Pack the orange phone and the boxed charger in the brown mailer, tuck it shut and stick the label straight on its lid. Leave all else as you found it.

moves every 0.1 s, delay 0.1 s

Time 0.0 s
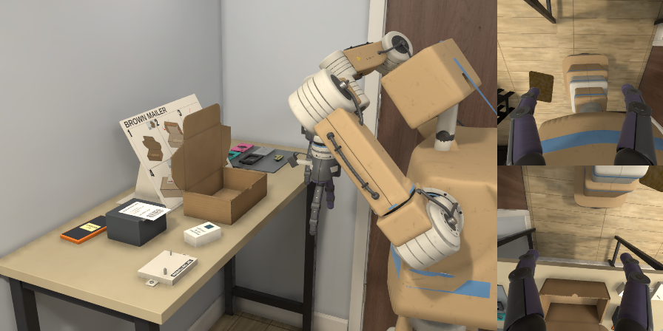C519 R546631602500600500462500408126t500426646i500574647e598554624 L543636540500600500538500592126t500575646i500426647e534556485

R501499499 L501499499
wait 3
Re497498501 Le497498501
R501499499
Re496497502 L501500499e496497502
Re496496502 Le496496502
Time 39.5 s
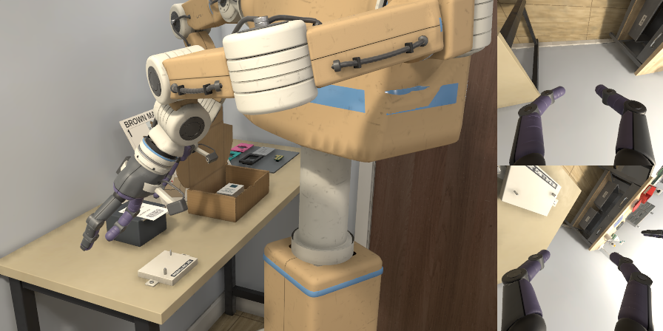C519 R451616546460556428527432432095t500444646i500556647e466531624 L442600446443582498468475408047t500532646i500468647e507526402

B478466444
B475463437
B473460432
B473459431
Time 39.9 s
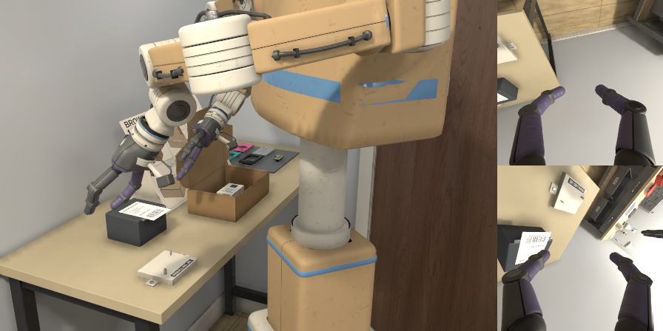C519 R461616577449556435515432429095t500444646i500556647e488531651 L436600480443582507453475415047t500532646i500468647e492526426

B471457428
B470456425
B471456425
B471456426
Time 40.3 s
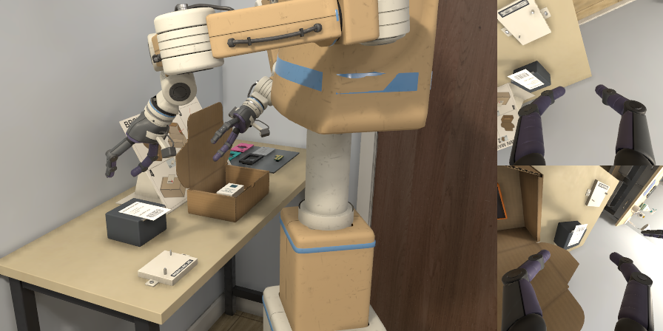C519 R481616614436556447500432427095t500444646i500556647e524531680 L436600525446582519436475427047t500532646i500468647e480526459

B471457428
B472459431
B475462437
B477464440
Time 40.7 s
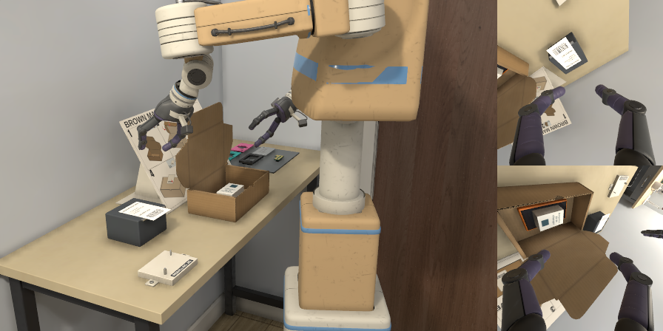C519 R509617646426556462484432429095t500444646i500556647e565532701 L446600568451582530422475442047t500532646i500468647e474526494

B480469448
B482472455
B486477463
B489482470
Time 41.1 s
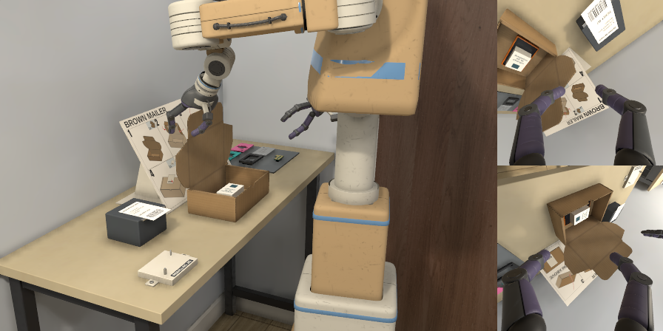C519 R534616665421556475473432432095t500444646i500556647e598532712 L460600599457582538414475456047t500532646i500468647e476526522

B492487479
B495492488
hold
hold
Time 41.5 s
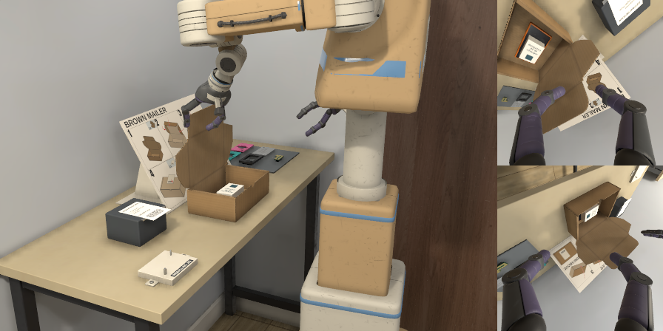C519 R546616672420556480468432434095t500444646i500556647e613532714 L467600611459582540411475462047t500532646i500468647e477526533

hold
hold
hold
hold
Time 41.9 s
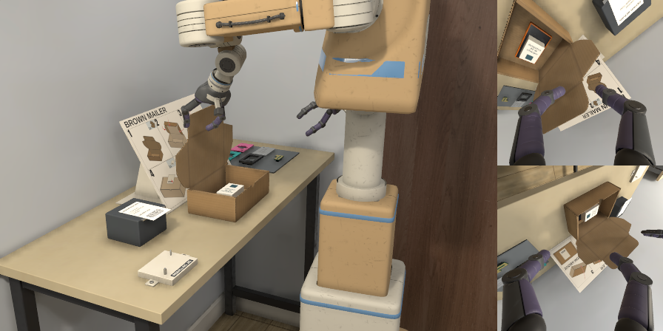C519 R545616672420556480468432434095t500444646i500556647e613532714 L466600611460582541411475462047t500532646i500468647e478526533

hold
hold
R482497500507494499500t500503500i500498500 L488511503
R464495501514488498500t500511500i500489500 L477523507500499500500
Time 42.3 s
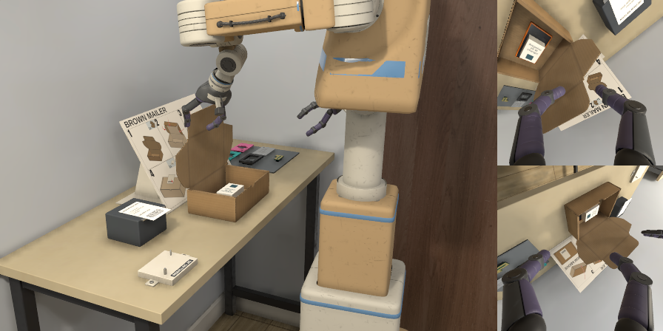C519 R546616672420556480468432434095t500444646i500556647e613531714 L467600611460582541411475462047t500532646i500468647e478526533

R457494502518486497500t500511500 L471527508
R457493501518486497500t500509500i500489500 L473526507
R458492500518486497500t500505500i500489500 L484515504
R458492500519486497500t500503500i500489500 L495504500501500501500
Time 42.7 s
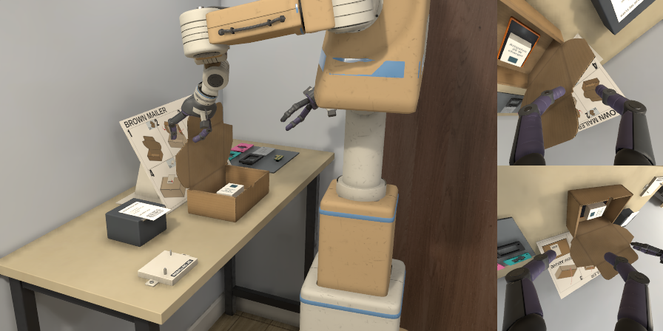C519 R529615673425563480481450415075t500454646i500546647e608531715 L455611615460582540411475461047t500532646i500468647e479532535

R459491499520486497500t500504500i500489500
R459491499521486497500t500506500i500495500
R458491500521487497500t500503500
R458492499521487497500t500509499i500487497
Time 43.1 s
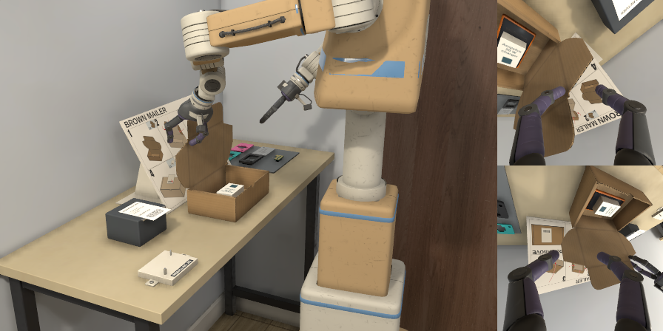C519 R508612674432572486501482402057t500461646i500534647e594538716 L454613615459582540412475461047t500532646i500468647e480533535

R457494498522487496500t500504500i500498500e446513494
R459496497521488494500t500505500
R460501496521489493500
R462506494519490492500i500502500
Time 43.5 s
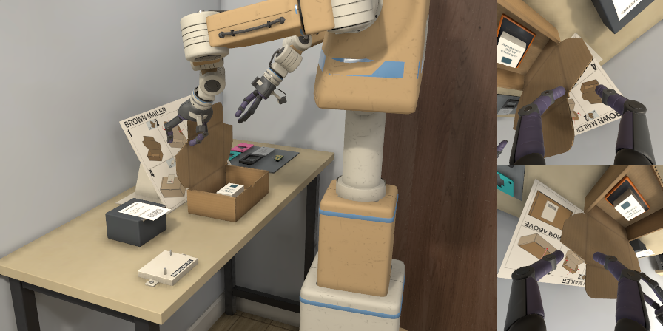C519 R491611674437578496518509402047t500466646i500530647e577542713 L454613616459582540412475461047t500532646i500468647e479533535

R477505495512494494500
hold
R502499498
hold
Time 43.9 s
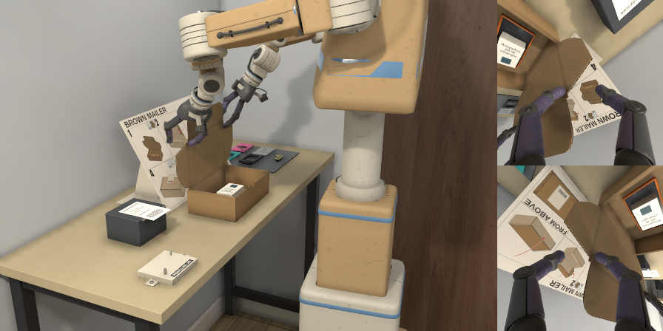C519 R480612673443582504528525407048t500467646i500532647e562544707 L454613615459582540412475461047t500532646i500468647e479533536

R502499498500500500500
hold
R501506498 L501506498
R502518499 L503518499
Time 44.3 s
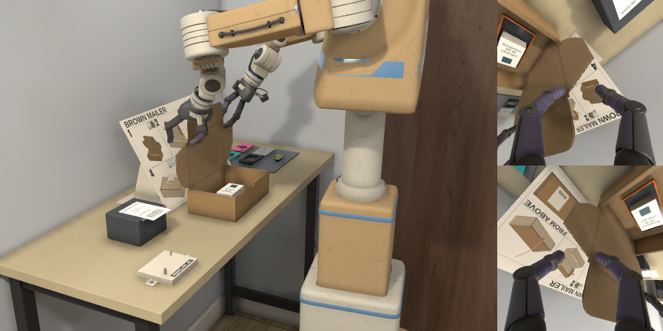C519 R481613673443582504528525407048t500467646i500532647e562544707 L454613616459582540412475461047t500532646i500468647e480534536

R503522499499502500500 L504523499501497499500
R503518497496505501500 L504518500503494497500
R502511495492511501500 L505510501506489495500
R502503495489517501500 L505503500509483492500
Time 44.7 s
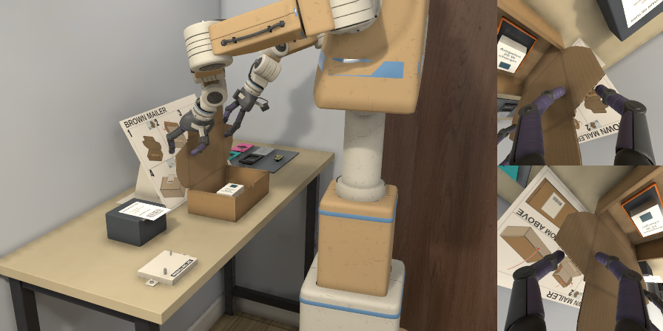C519 R481621673443582504525522406048t500467646i500532647e563548706 L455621616459582540413478456047t500532646i500468647e482539537

R502498494487520502500 L505499500510480490500e503508498
R502496494485521502500 L505497500511479490500
R503496495485521501500 L505496500511479490500
R505495495486521501500t500501500 L505495499511479490500
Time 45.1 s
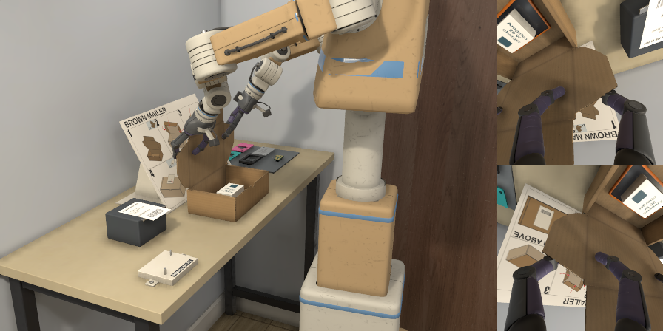C519 R482622671443582504497503400048t500467646i500532647e565551705 L457622617459582540427497432048t500533646i500468647e483543536

R505494495485522502500 L506494498511478490500
R505495495485521502500 L506495497511479490500
R505495495485522501500 L507495498511478489500
R504494493485522501500 L508495499511478489500
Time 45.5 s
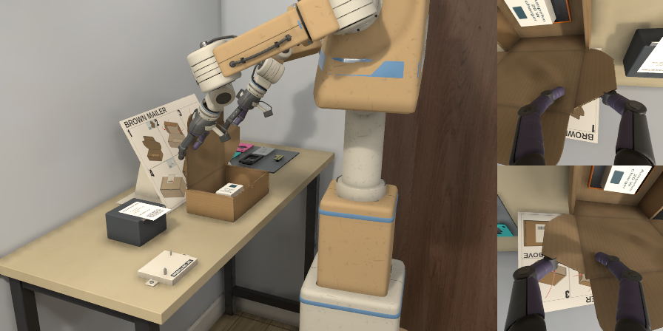C519 R484620669443582504466481408048t500467646i500532647e567554704 L459620617459582540453518414049t500533646i500468647e485549533

R503494491486522502500e498505496 L509495501511478490500
R503495489485522502500 L510495503511478490500t500499499
R502495486488518501500t500501500 L511496506509482492500
R500497483493511500500i500503501 L513497510506490495500
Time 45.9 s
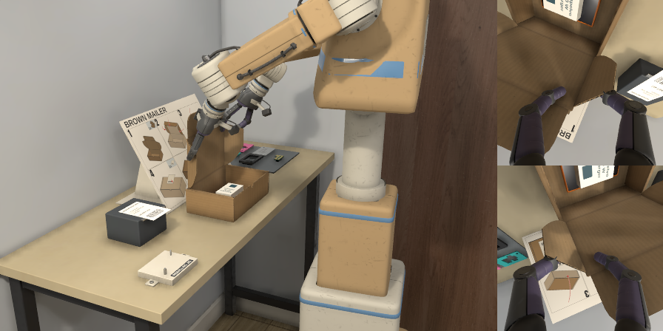C519 R485619666443582504440462429046t500467646i500530646e567556703 L462619617459582540487538408046t500533646i500470646e488554532

R497497481497505500500i500504501 L513497513503496498500i500497501e505500514
R494498480 L511498515
R497498488t500504499 L507497508500500500500t500496500i500499500
R506497501t500505499i500501500 L502496493
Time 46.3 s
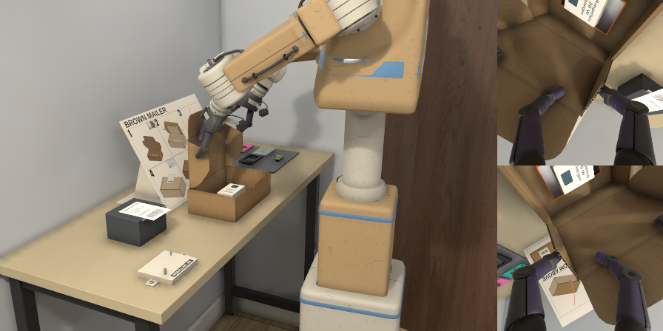C519 R484618660443582505433457439051t500465646i500532647e563560698 L466618623459582540498543410050t500535646i500468647e490556537

R515493512i500500499 L499492479t500495500
R521488517t500504500i500499500 L500488471
R517481511492504500500t500503500 L500484470505495495500
R507473499478511499500 L498479472513487486500
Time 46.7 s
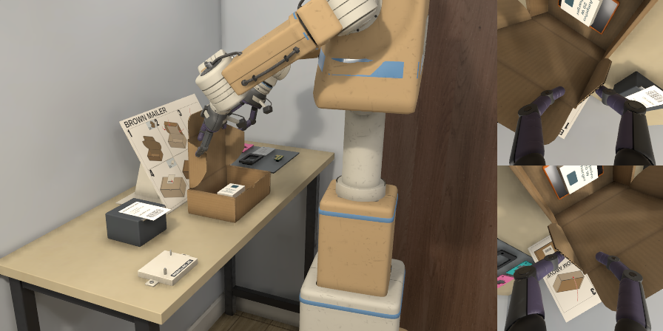C519 R489616664443582505434457439047t500469646i500532646e567557702 L466616616459582540498543410047t500531646i500468647e489557531

R498467489468516498500t500501500 L494475473519481480500t500501500e497504463
R495464484465518496500t500498500 L492473472521479477500t500502500
R493467486466518495500e498486506 L494479478515484482500
R488470489466520493500 L497489488507492491500
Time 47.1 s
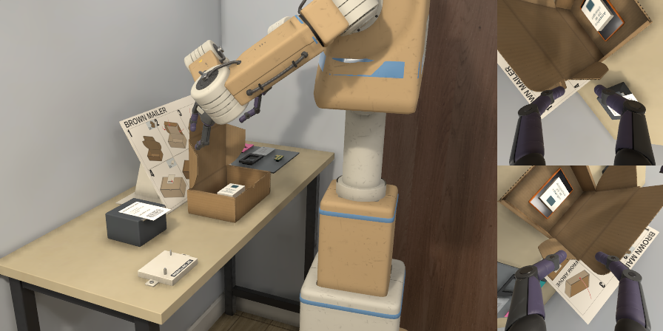C519 R490603661444581483423441475045t500470646i500532647e570552707 L465606605468580551532560427046t500531646i500468647e488559515

R482474493466521492500 L500496497t500501500
R478480495468520491500t500499500
R481486497475515493500
R491493498488507497500
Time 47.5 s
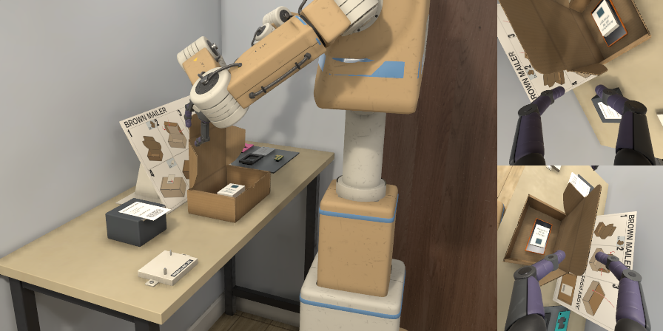C519 R482593657445574462417452527047t500468646i500532647e568550707 L464603603471579554542561433048t500532646i500468647e488559511

hold
R501498498
hold
hold
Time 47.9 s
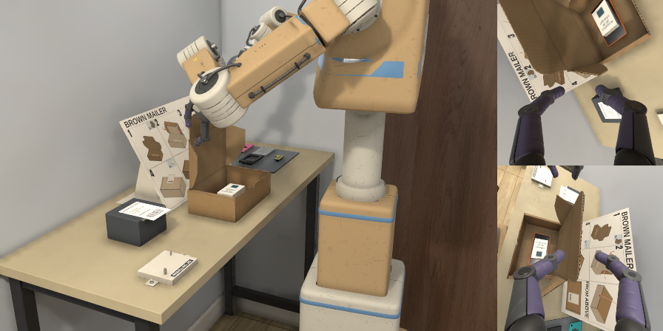C519 R480591657444571457417458537048t500468646i500532647e568550707 L464603603471579554542561433048t500533646i500468647e488559511

R501499499
hold
L502498499
hold
hold
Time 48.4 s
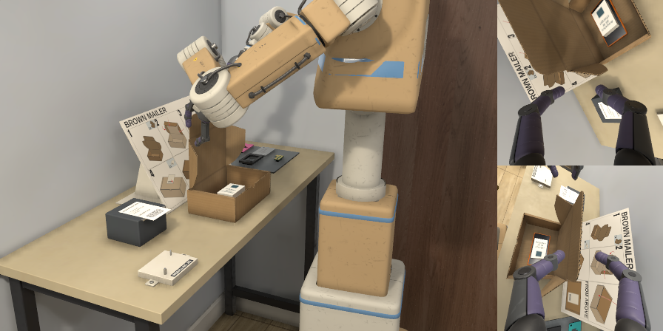C519 R480591657444571458417458537048t500468646i500532647e568550707 L464603603471579554542561433048t500533646i500468647e488559511

L501499499
R500499498t500506500i500494500
R498504494t500503500i500495499
R495509491501501501500t500513497i500481495
R493512489501502502500t500505500i500495500
R493512488i500497501
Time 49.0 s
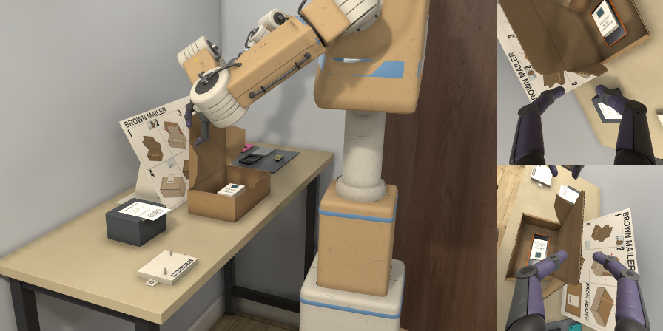C519 R478594655444571458418457537036t500473645i500525646e567552705 L464603603471579554542561433048t500533646i500468647e488560511

R494511488500501502500t500500501i500500501
R494511490501501502500t500513496i500480493
R497507493t500502500i500499500
Rt500507498i500489497
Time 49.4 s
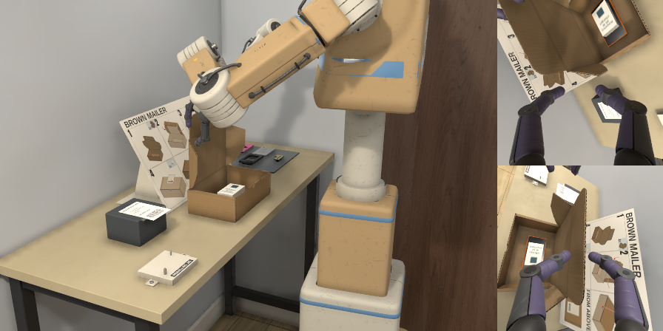C519 R475599651442570459419455538022t500479645i500518645e565556702 L464603603471579554542561433048t500533646i500468647e488560511

Rt500494503i500510504
hold
Rt500495502
hold
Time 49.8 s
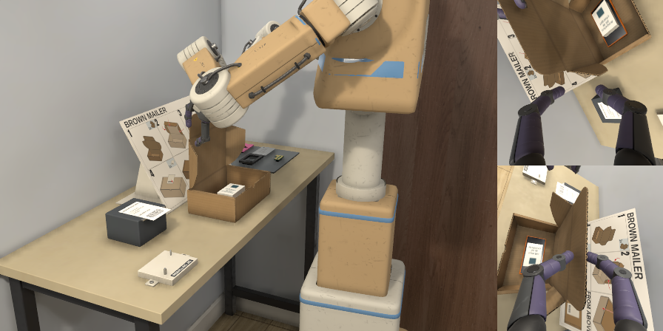C519 R475600650441570460420455539020t500480646i500517646e565557701 L464603603471579554542561433048t500533646i500468647e488560511

Rt500506500i500495500
Rt500506500
Rt500506500
Rt500506500i500495500
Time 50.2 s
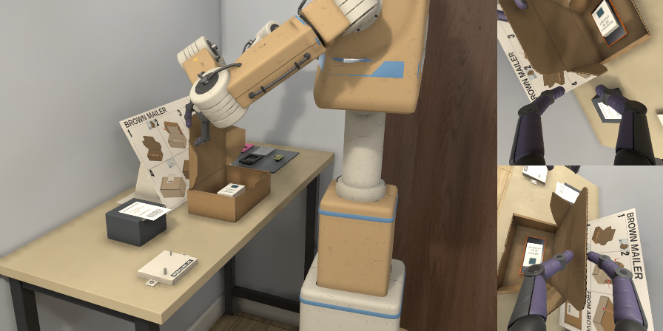C519 R475600650441570460420455539017t500483646i500517647e565557701 L464603603471579554542561433048t500533646i500468647e488560511

Rt500506500i500495500
Rt500506500i500495500
Rt500506500i500495500
Rt500506500i500495500
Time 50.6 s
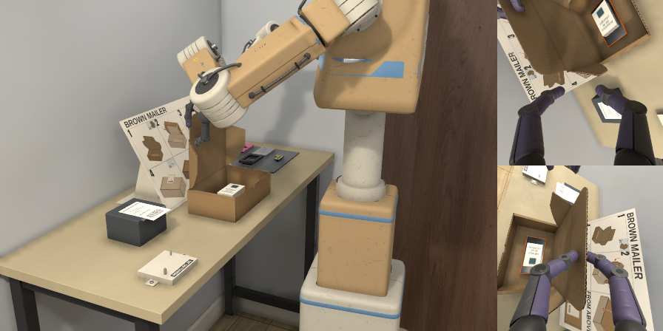C519 R475600650441570460420455539005t500490646i500512647e565557701 L464603603471579554542561433048t500533646i500468647e488560511

R503499498502500504500t500501499i500498499
R507500495506500513500t500506496i500489494
R510502493509500519500t500512493i500479489
R512503494510500520500t500517491i500474486
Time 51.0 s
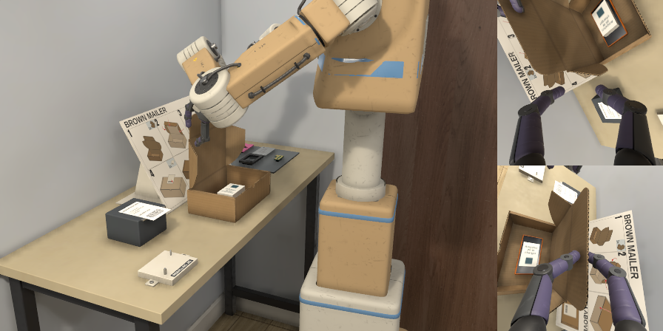C519 R475600650435567463424447537001t500492646i500510647e570559702 L464603603471579554542561433048t500533646i500468647e488560511

R512505494510500521500i500475487
R512507494510500521500t500515492
R511511494510501521500t500514493
R509515495510501521500
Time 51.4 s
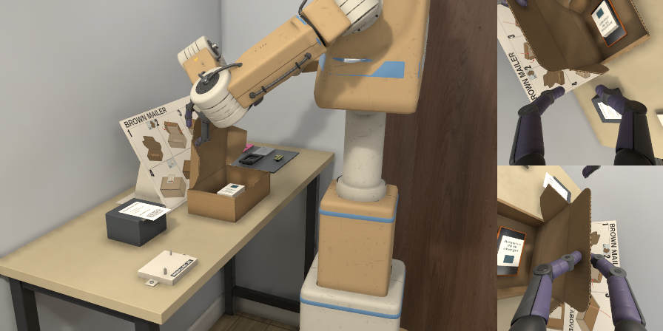C519 R480602648419550470443423527000t500495645i500510647e586567699 L464603603471579554542561433048t500533646i500468647e488559511

R507520497511501521500
R504524499512501521500t500508496i500471484
R501527501511501520500t500504498
R499528502510501519500t500501500i500468483
